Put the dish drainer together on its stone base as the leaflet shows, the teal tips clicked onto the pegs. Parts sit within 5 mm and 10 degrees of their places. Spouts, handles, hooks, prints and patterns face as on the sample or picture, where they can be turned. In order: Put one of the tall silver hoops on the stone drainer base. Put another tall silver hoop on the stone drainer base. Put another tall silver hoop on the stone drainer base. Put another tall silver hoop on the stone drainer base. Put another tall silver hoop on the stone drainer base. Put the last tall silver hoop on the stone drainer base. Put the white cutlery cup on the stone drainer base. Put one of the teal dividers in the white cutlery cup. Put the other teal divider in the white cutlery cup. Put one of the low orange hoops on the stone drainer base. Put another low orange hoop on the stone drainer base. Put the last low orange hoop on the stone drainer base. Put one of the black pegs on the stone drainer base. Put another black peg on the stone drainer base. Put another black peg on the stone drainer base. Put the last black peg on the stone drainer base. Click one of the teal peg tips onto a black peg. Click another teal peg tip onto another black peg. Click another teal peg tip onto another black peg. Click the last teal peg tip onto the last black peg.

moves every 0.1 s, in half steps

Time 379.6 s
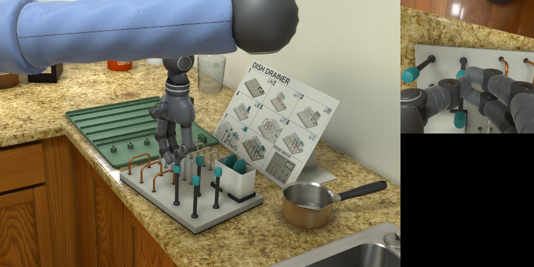C525 R493671569499600500436499577000t500494674i515506677m485506677e527553472

R508522486
R506530487
R502534493
R499532496t500499502
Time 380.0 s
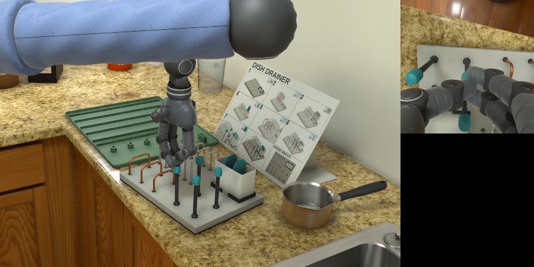C525 R494672568500600501436499577000t500500670i515508677m485507678e526555470

R499530496i500494498
hold
hold
hold
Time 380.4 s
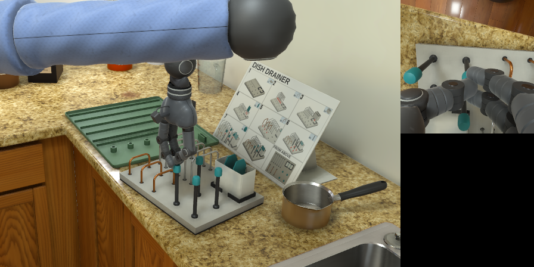C525 R495672568500600501436499577000t500501670i515508678m485508677e526556470

R497518493
R496506495
R495494498e499494498
R494482500
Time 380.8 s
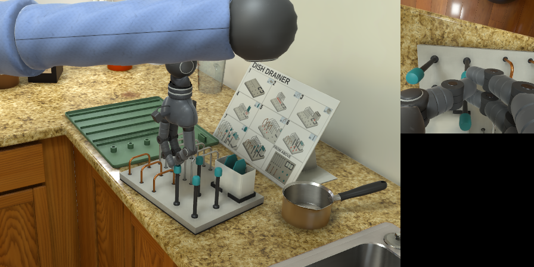C525 R495672568499600501436499577000t500499672i515507678m485507678e526555470

R494472500
R493466498
R495472498
R496476500
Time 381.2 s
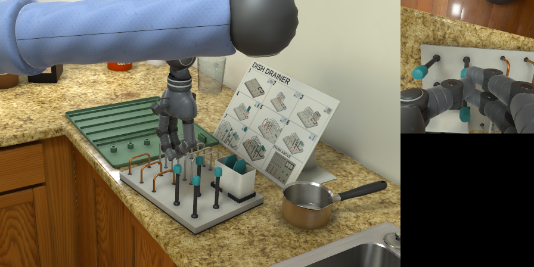C525 R494667567499600500436499577000t500499672i515507678m485506678e526553469

R501470504
R507460508t500499501m500495498
R513444512t500489503i500505500m500505500e493478498
R517432517t500472504i500522501m500522501
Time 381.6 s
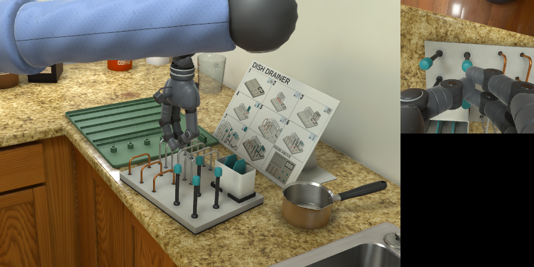C525 R496659569499600500436499577000t500498672i515508678m485507678e525550468

R521430522499498498500t500466504i500526501m500526500
R523436521t500470501i500528500m500529500
R521448520t500483500m500518500e493464509
R517460515m500510500e490458506
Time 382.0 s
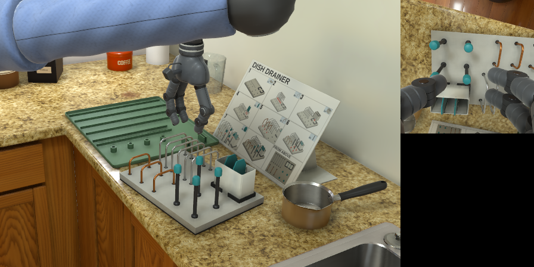C525 R502646573500600500435500576055t500460676i515538678m485538678e524543470

R507476508i500503500m500503500e493474503
R501488504
hold
hold
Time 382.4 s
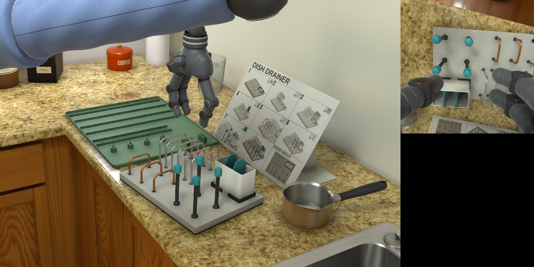C525 R503643575500600500435500576061t500458676i515541678m485541678e523539471

hold
hold
hold
hold
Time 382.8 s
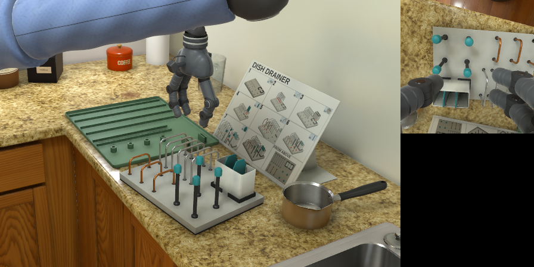C525 R503643575500600500435500576061t500458676i515541678m485541678e523539471

hold
hold
hold
hold
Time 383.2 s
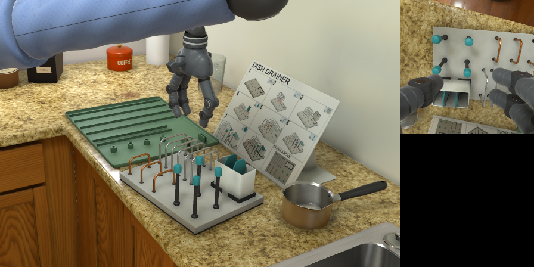C525 R503643575500600500435500576061t500458676i515541678m485541678e523539471

done
